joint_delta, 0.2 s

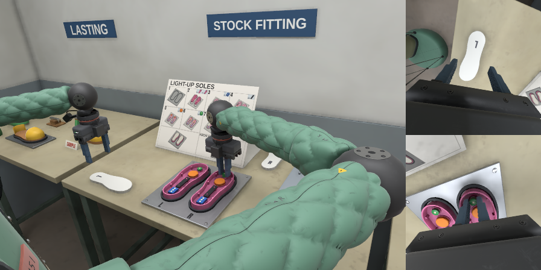R joints 86 6 -93 87 -94 86 -112, 727 235 39, 0 0 -100, 23 -97 0, 17. L joints 110 105 -107 138 88 -95 -34, 417 538 114, 0 0 -100, 92 38 0, 71. Torso joints 598. Base. Camera 191 -419 574, 52 74 -42, 79 -60 -8

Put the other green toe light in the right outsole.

R497499498498497497499496 B500500500
